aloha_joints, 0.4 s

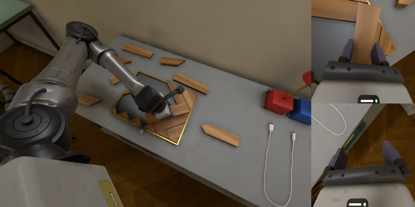R joints 20 78 -27 135 -127 78 61, 415 -384 166, 48 -7 -88, -16 -99 -1, 94. L joints 67 64 -97 141 -145 68 68, 381 224 86, 46 -15 -87, -32 -95 0, 48. Torso joints 283. Base. Head 56 63. Camera 195 52 651, 25 37 -89, 83 -56 0
[1.174, 1.121, -1.689, 2.453, -2.528, 1.188, 1.192, 0.51, 0.350, 1.368, -0.470, 2.353, -2.216, 1.362, 1.057, 1.00, 0.283, 0.000, 0.000, 0.000, 0.974, 1.106]

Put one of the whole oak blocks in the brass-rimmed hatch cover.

[1.103, 1.200, -1.716, 2.476, -2.625, 1.163, 1.240, 0.43, 0.352, 1.365, -0.471, 2.354, -2.217, 1.366, 1.058, 1.00, 0.282, 0.000, 0.000, 0.000, 0.974, 1.106]
